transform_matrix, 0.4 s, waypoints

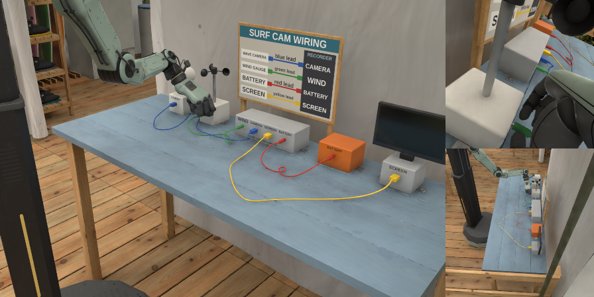R 612 280 841, 24 9 -97, 36 -93 0, 11, tips 22 35 129, 23 77 131, 8 53 85, -13 48 76. Base. Camera -137 -1259 1491, 43 80 -42, 88 -48 0
matrix: 0.902 0.361 0.236 0.612 0.349 -0.933 0.089 0.280 0.252 0.002 -0.968 0.841; gripper: 0.011; thumb: 0.022 0.035 0.129; index: 0.023 0.077 0.131; middle: 0.008 0.053 0.085; ring: -0.013 0.048 0.076
base: 0.000 0.000 0.000

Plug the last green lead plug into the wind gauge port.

matrix: 0.871 0.343 0.352 0.609 0.321 -0.939 0.121 0.279 0.372 0.008 -0.928 0.840; thumb: 0.021 0.035 0.128; middle: 0.007 0.053 0.089; ring: -0.013 0.049 0.079
